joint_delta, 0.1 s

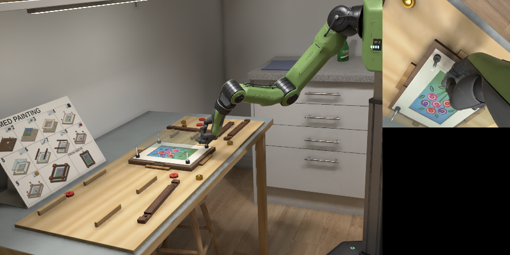R joints 18 33 88 -88 -116, 518 -523 119, 38 -88 -28, -6 27 -96, 0, tips 23 74 103, 25 82 125, 7 83 127, -10 40 66. Torso joints 737. Base. Camera 1622 693 648, -63 -71 -30, -73 68 -7

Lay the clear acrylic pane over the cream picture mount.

R495497492515503500t502512486i499490499m499489498r500500500 B500500500
